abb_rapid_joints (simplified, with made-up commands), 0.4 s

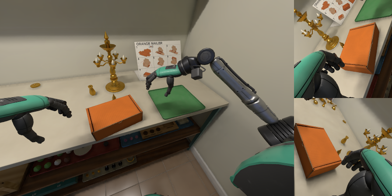R joints 38 61 -13 117 89 -72 -17, 483 -211 1007, 12 16 -98, 60 77 20, 73, tips 15 3 124, 21 91 125, 4 91 125, -12 91 121, -28 92 108. L joints 33 50 -7 139 67 -91 14, 404 163 1007, 6 -5 -100, -79 61 -8, 73, tips 15 -3 125, 21 -90 125, 4 -91 125, -12 -91 122, -27 -89 109. Torso joints 228. Base. Head -19 33. Camera 147 -29 1286, 70 -28 -66, -33 -94 5
T_ROB_R: MoveAbsJ [38.0,60.7,-13.0,116.8,89.0,-71.6,-16.8], v10, fine, tool0;
T_ROB_R: g_MoveTo 73.1;
T_ROB_R: Set_thumb [14.8,2.6,124.1];
T_ROB_R: Set_index [21.0,90.6,125.5];
T_ROB_R: Set_middle [4.0,90.8,125.4];
T_ROB_R: Set_ring [-12.1,90.8,121.3];
T_ROB_R: Set_little [-27.7,92.4,108.1];
T_ROB_L: MoveAbsJ [32.8,50.0,-7.3,139.2,67.2,-90.9,14.2], v10, fine, tool0;
T_ROB_L: g_MoveTo 72.8;
T_ROB_L: Set_thumb [15.2,-2.7,124.5];
T_ROB_L: Set_index [21.0,-90.2,125.4];
T_ROB_L: Set_middle [4.1,-90.6,125.3];
T_ROB_L: Set_ring [-12.4,-91.1,121.6];
T_ROB_L: Set_little [-26.6,-89.2,109.1];
Set_torso [227.6];
Set_base [0.0,0.0,0.0];
Set_head [-19.4,33.2];

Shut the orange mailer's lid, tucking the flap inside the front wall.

Stop;
